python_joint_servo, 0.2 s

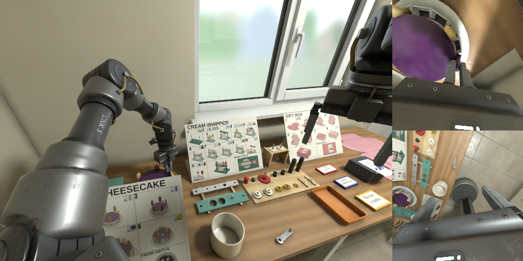R joints 151 -13 -144 73 -28 74 -170, 527 1 1168, 0 0 -100, 0 -100 0, 110. L joints -51 137 2 93 -30 24 -142, 487 548 819, 0 0 -100, 100 -7 0, 11. Torso joints 633. Base. Camera 120 59 1357, 67 57 -47, 64 -77 0
right.servo_j([2.627, -0.229, -2.512, 1.271, -0.496, 1.294, -2.967])
right.gripper.move(0.110)
left.servo_j([-0.891, 2.387, 0.035, 1.630, -0.523, 0.426, -2.482])
left.gripper.move(0.011)
torso.move(0.633)
base.move(0.000, 0.000, 0.000)

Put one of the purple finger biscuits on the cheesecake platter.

left.servo_j([-0.892, 2.387, 0.035, 1.629, -0.523, 0.426, -2.483])
left.gripper.move(0.022)
